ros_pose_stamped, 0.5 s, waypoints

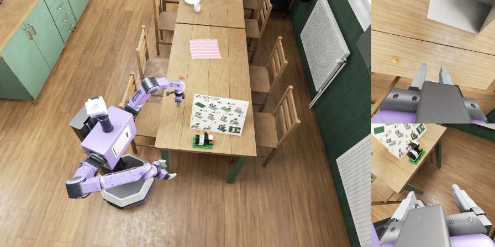R 505 -71 1091, 31 57 -76, 88 -48 0, 94. L 292 547 881, 0 -1 -100, 34 -94 1, 35. Base. Camera 772 -557 2431, -19 51 -84, 91 40 4
right_pose: {position: {x: 0.5053, y: -0.0706, z: 1.0913}, orientation: {x: -0.807, y: -0.479, z: -0.296, w: 0.177}}
right_gripper: {position: 0.0940}
left_pose: {position: {x: 0.2918, y: 0.5471, z: 0.8806}, orientation: {x: 0.985, y: 0.174, z: 0.002, w: 0.004}}
left_gripper: {position: 0.0352}
base: {forward: 0.0000, left: 0.0000, turn_left: 0.000}

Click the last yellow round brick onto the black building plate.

right_pose: {position: {x: 0.5056, y: -0.0705, z: 1.0912}, orientation: {x: -0.807, y: -0.479, z: -0.296, w: 0.176}}
left_pose: {position: {x: 0.1861, y: 0.6737, z: 0.8024}, orientation: {x: 0.985, y: 0.174, z: 0.000, w: -0.001}}
base: {forward: 0.0001, left: 0.0000, turn_left: 0.000}
